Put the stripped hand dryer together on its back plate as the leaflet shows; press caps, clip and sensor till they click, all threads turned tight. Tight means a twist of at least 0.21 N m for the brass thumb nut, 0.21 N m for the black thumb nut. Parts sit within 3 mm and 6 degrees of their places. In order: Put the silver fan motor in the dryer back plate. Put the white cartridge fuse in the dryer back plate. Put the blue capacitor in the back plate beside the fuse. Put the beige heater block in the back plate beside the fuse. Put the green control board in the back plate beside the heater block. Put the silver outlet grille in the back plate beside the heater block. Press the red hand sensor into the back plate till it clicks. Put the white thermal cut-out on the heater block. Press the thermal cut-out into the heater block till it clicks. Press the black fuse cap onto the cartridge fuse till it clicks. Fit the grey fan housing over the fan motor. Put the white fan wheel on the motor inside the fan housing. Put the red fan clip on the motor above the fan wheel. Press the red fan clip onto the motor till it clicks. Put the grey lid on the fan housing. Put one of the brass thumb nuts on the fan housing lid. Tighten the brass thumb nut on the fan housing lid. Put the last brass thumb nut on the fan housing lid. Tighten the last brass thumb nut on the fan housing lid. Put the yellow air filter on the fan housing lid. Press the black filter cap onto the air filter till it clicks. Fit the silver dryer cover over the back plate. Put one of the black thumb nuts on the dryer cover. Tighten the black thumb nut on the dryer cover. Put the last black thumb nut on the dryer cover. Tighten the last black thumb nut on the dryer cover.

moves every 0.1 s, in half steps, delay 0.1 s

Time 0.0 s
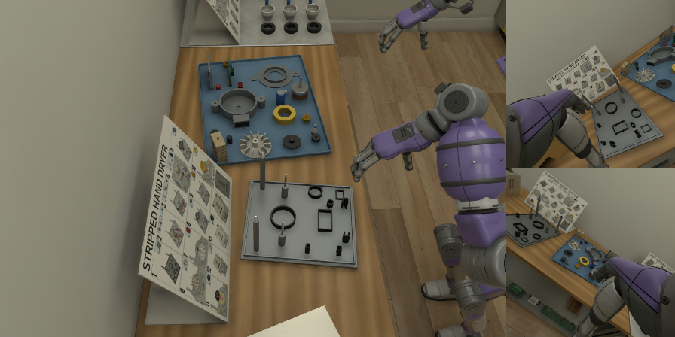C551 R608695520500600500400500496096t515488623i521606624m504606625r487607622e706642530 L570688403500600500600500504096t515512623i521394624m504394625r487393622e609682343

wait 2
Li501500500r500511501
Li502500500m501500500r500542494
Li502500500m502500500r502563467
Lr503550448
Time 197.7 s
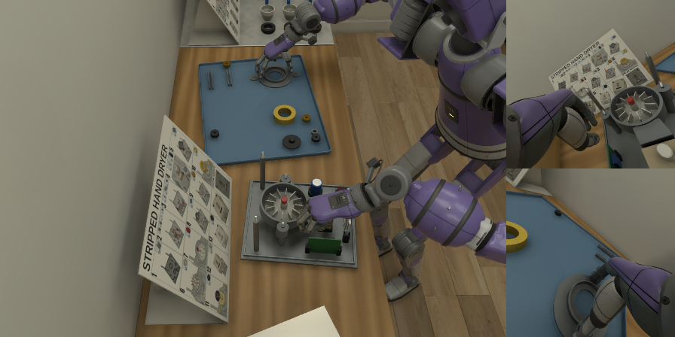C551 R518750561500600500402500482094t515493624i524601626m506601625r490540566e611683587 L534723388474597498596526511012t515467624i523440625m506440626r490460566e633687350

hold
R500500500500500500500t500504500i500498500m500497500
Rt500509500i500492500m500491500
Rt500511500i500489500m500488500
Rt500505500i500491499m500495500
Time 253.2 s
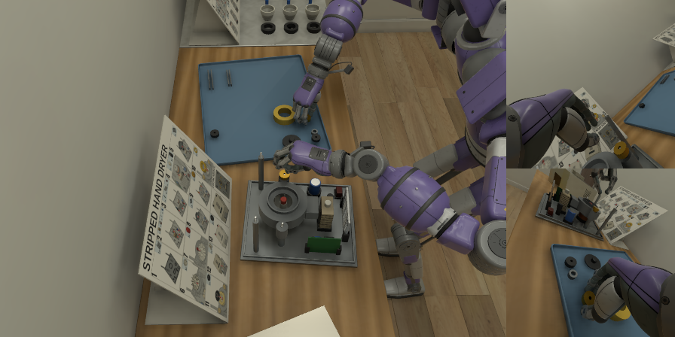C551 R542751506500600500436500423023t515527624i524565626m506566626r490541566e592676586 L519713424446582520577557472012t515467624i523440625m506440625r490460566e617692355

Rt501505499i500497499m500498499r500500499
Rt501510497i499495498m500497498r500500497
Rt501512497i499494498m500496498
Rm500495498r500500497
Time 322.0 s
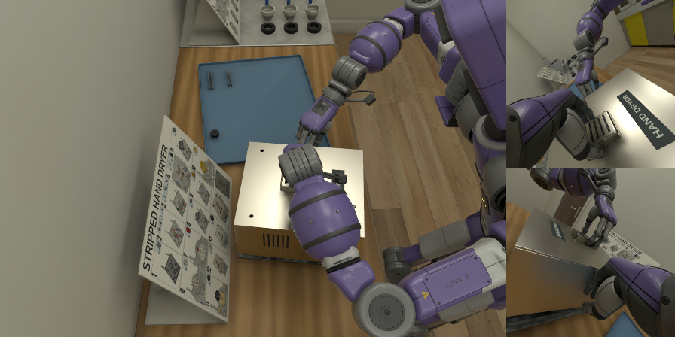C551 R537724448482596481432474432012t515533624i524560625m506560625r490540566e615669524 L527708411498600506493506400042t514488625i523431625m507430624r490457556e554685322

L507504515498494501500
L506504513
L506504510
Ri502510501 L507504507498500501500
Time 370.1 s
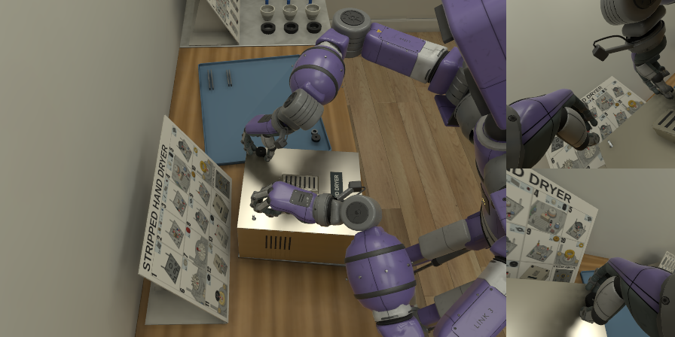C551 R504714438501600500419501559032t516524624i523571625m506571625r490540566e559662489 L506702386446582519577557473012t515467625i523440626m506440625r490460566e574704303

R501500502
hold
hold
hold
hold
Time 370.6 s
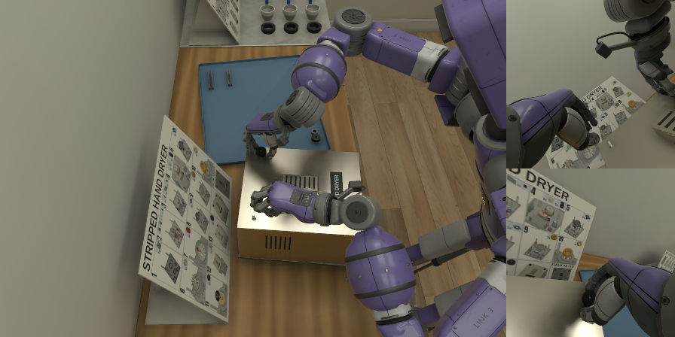C551 R505714439501600500419501559033t515523624i523571625m506571625r490540566e560662491 L506702386446582519577557473012t515467625i523440626m506440625r490460566e574704303

R497498499t500502500i500498500m500497500
Rt500508500i500492500m500492500
Rt500506500i500493500m500494500
Rt501509498i500496499m500496498r500500499
Rt502521493i499491497m500491496r500500497
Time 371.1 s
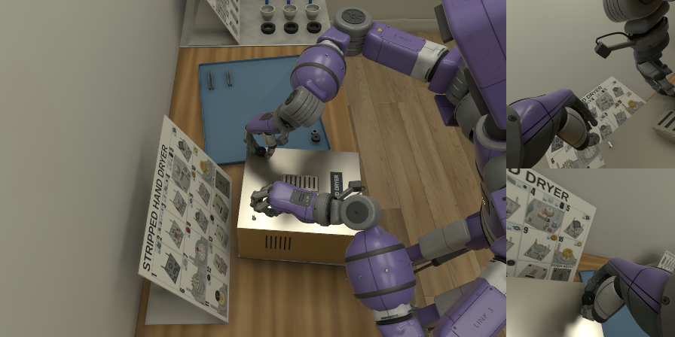C551 R504714438501600500419501559024t515527624i524566625m506566625r490540566e560662491 L506702386446582519577557473012t515467625i523440626m506440625r490460566e574704303

Rt504532486i498485494m499485493
R500498500500502500500t504533486i498484494m499485493r500500497
R500498500500514500500i497483494m499484493r500500497
R500498500500528500500
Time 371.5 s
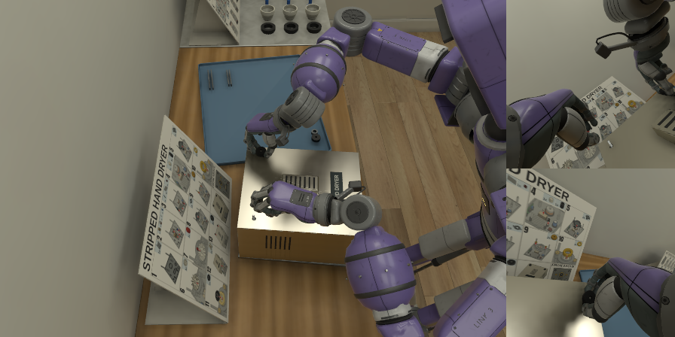C551 R505714438501600500419501559018t515531623i524564625m505564624r490540563e560662491 L506702386446582519577557473012t515467625i523440626m506440625r490460566e574704303

R500498500500546500500t505532486r500500497e478496465
R500500500500560500500m501485494e472474449
R500500500502568499500r500501497e474460443
R500498500502568499500e476452440
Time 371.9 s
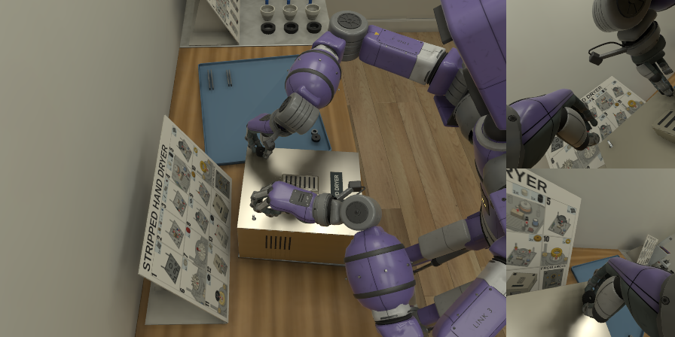C551 R504714438501600499440502580018t514531623i523564625m505564624r490541559e556661484 L506702386446582519577557473012t515467625i523440626m506440625r490460566e574704303

R500500500502556499500e482462450
R500498500500540500500t508532486m499484493r500501499e490474466 Le501498497
R501498502500522500500
hold
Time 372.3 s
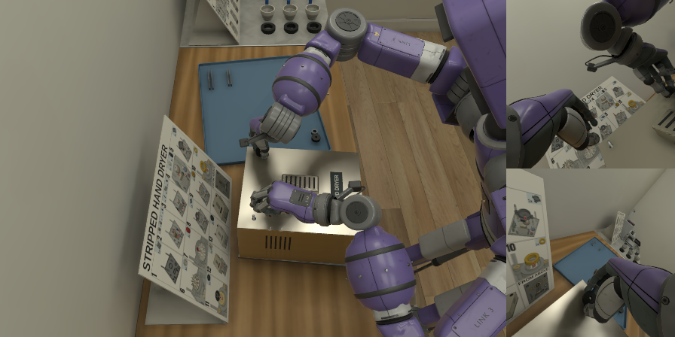C551 R504714438501600499475501597018t511531623i523563624m507565625r490542557e553653474 L505702386446582519577557473012t515467625i523440626m506440625r490460566e575704303

R503498501500502500500t511533486i498485495r500501499
hold
hold
R500500500500508500500e500496496
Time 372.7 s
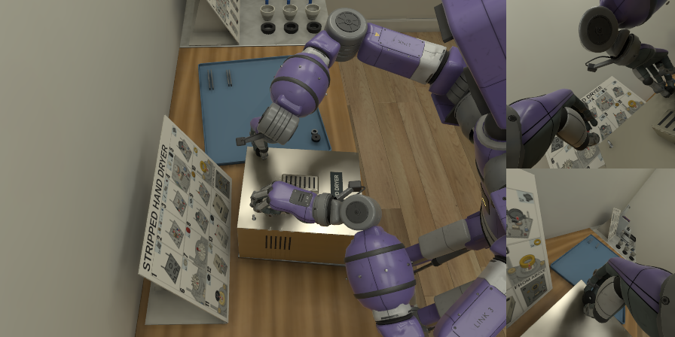C551 R504714438501600499479501598018t511531623i524563625m507565625r490543556e553653473 L505702386446582519577557473012t515467625i523440626m506440625r490460566e574704303

R500500500500516500500t512533485m498483492e497490488 Le501498497
R500500500500526500500e496486479
R500500500500532500500e496484474
R500500500500536500500e495482470
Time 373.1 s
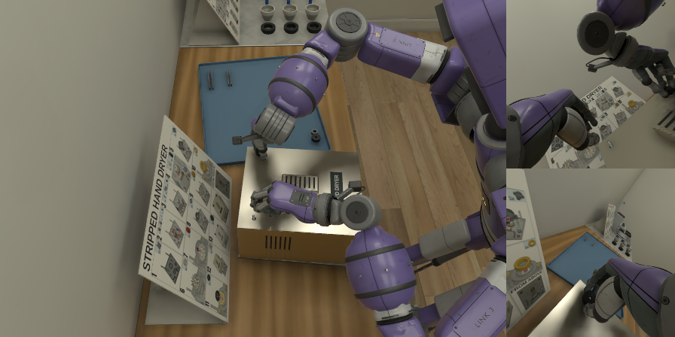C551 R504714438501600499489501599018t512531623i525563625m507565625r490543556e552651471 L506702386446582519577557473012t515467625i523440626m506440625r490460566e574704303

R500498500500536500500e495484470
R500500500500530500500t513533485
R500500500500522500500e498490482
R500500500500514500500
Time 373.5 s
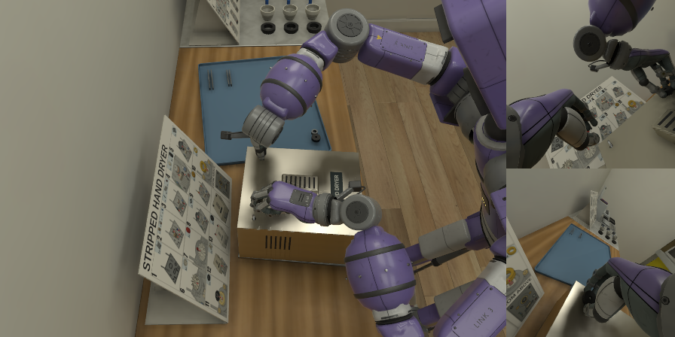C551 R504714438500600499512501599018t511531623i525563625m507565625r490543556e551648465 L506702386446582519577557473012t515467625i523440626m506440625r490460566e574704303

Rt514533484i496485494
hold
Rt507531485
R504498500499502498500
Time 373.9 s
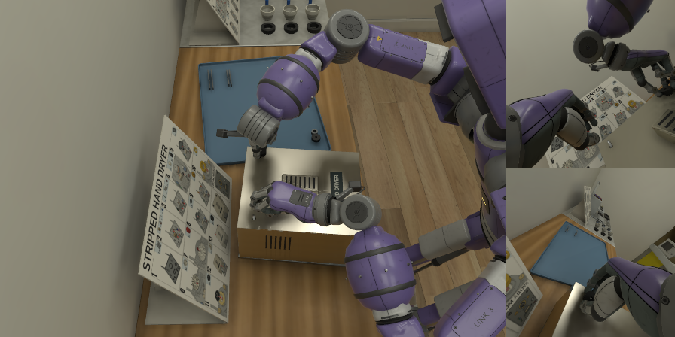C551 R504714439500600499517501598016t520533623i523562624m507565625r490543556e551647464 L505702386446582519577557473012t515467625i523440626m506440625r490460566e574703303

R504498500499514498500t503530487m499482492e498496489
R504498500500528500500e497494481
R503498498500546500500
R504500500500560500500e493510471
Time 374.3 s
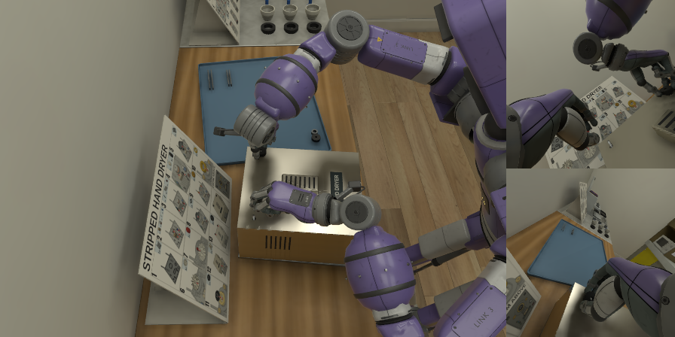C551 R503714439500600499526501597016t519532623i523562624m507565625r490543556e551647462 L505702386446582519577557473012t515467625i523440626m506440625r490460566e574703303

R505500497499566498500t505532485i498488495e493510467
R505498497500566500500
R507500496499554498500e494514480
R508500495499540498500i498490496m497479490e497498476
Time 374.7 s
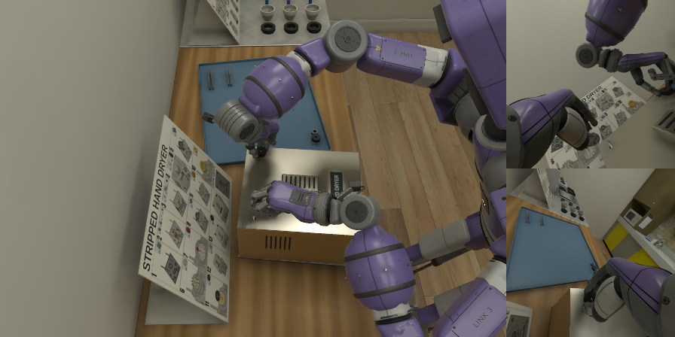C551 R503714439499600499563501578017t514532623i523560624m508567625r490543556e549649456 L505702386446582519577557473012t515467625i523440626m506440625r490460566e574703303

R509498492499522498500t503527487m497479490e502484477
Rt499525488i499494498
Rt495517492i499490497m499483493
hold
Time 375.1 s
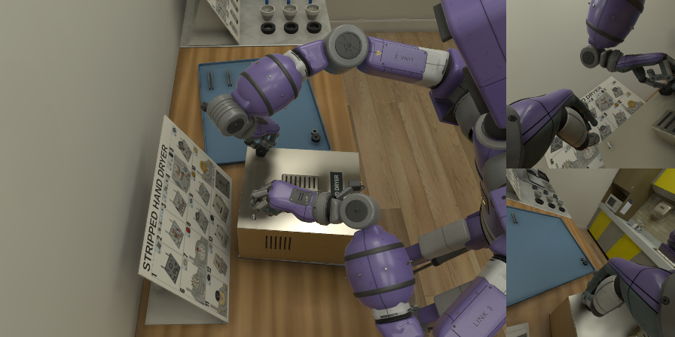C551 R504714441499600500577500564000t525548618i522557622m506562624r490543556e549648453 L506702387446582519577557473012t515467625i523440626m506440625r490460566e574704303

Rt497514493
Rt495504499i499494498m499490496r500499502
Rt491487504i500505500m499500499r500499505
Rt490475506i501512501m500508500r500497507
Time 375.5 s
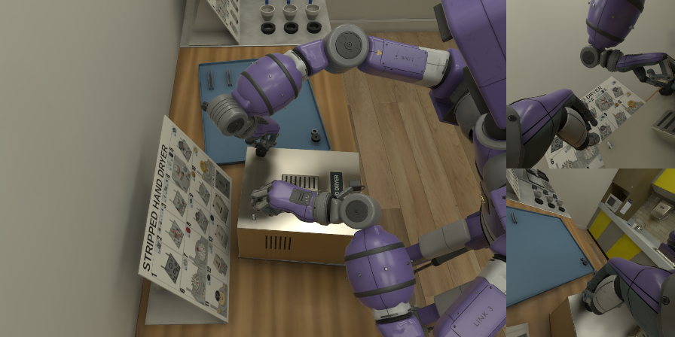C551 R504714441500600500577500564000t526550618i523558624m507562625r490542557e549648453 L506702387446582519577557473012t515467625i523440626m506440625r490460566e574704303

Rt489472507i501511502m500509501r500498508
Rt487467507
Rt485464506
Rt484475501i500501500m499500500
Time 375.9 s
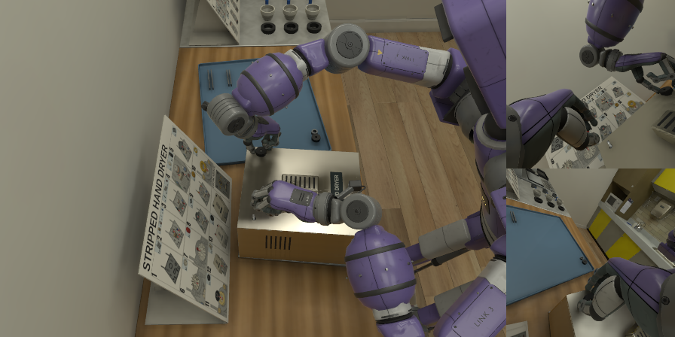C551 R504714439500600499577501564031t519524625i524570626m507571625r490540566e549648453 L506702386446582519577557473012t515467625i523440626m506440625r490460566e574704303

Rt497499500m500499500
Rt502509500
Rt504512500
R499500498
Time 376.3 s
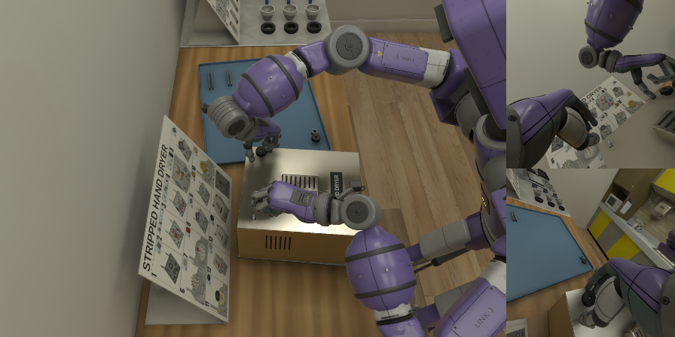C551 R504714439500600499577501564038t513518625i524571626m507571625r490540566e549648452 L506702386446582519577557473012t515467625i523440626m506440625r490460566e574704303

hold
hold
R500500500500496500500
R500500500500478500500
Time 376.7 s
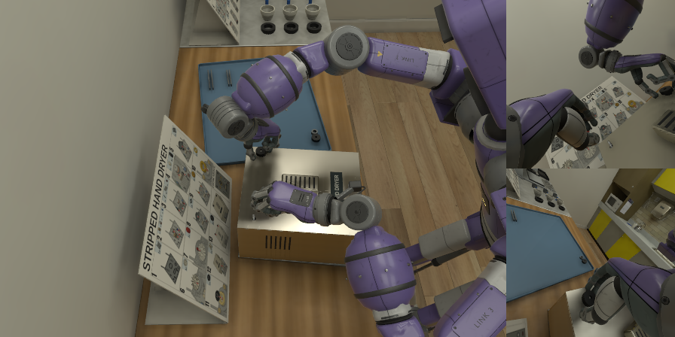C551 R504714438500600499577501564033t515523625i524571626m507571625r490540566e549648452 L506702386446582519577557473012t515467625i523440626m506440625r490460566e574704303

R500500500500456500500
R502500499500428500500
R502500499500404500500
R500498500498392501500e522460553
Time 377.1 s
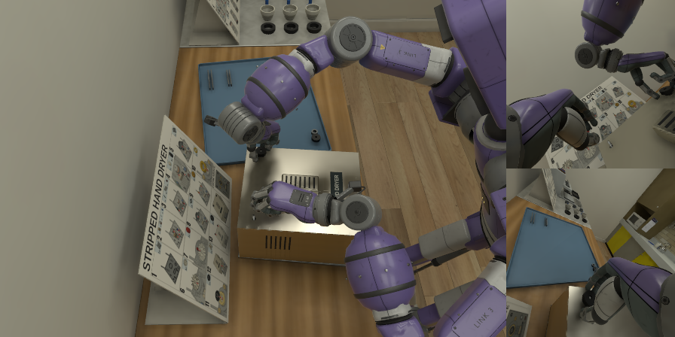C551 R504714438500600499547501588033t515523625i524571626m507571625r490540566e550644454 L506702386446582519577557473012t515467625i523440626m506440625r490460566e574704303

R500498500498388501500
R503500501500390500500e525482574
R503502501500390500500e527502587
R503500501500390500500e532516598
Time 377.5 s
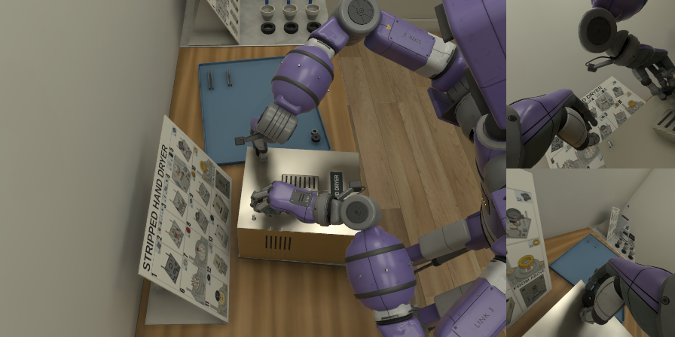C551 R504714438501600500471501596033t515523625i524571626m507571625r490540566e555638466 L506702386446582520577557473012t515467625i523440626m506440625r490460566e574703303

R500500500498392501500
R500500500498392501500
R501500502500394500500e551526595
R502500503500412500500
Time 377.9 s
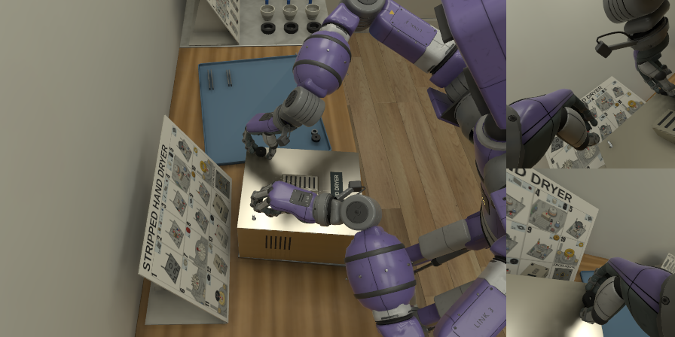C551 R504714438501600500417501556033t515523625i524571626m507571625r490540566e562640485 L506702386446582520577557473012t515467625i523440626m506440625r490460566e574704303

R499502503498434501500t500503500i500496500m500497500
R498502501498464501500t500509500i500491500m500491500
Rt501504499i500498499m500498499
R500500500t502515496i499492498m499493497r500500498
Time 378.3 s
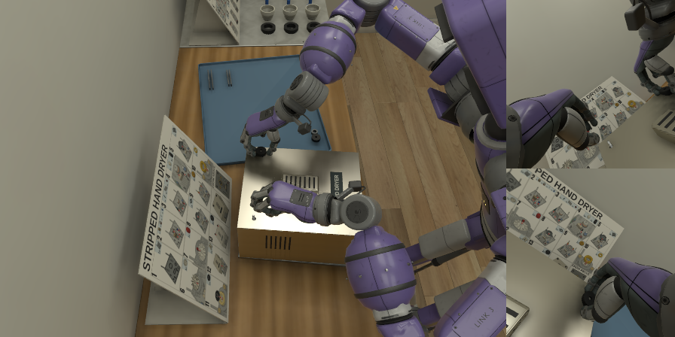C551 R504714439500600501401500510023t515527625i524565626m507566626r490540566e569645497 L506702386446582519577557473012t515467625i523440626m506440625r490460566e574703303

Rt503527490i498487496m499487495r500500497
Rt504535485i498482494m499483493r500500497
R500500500500502500500r500500497
R500500500500514500500t505534485i497483494m499484493r500500497
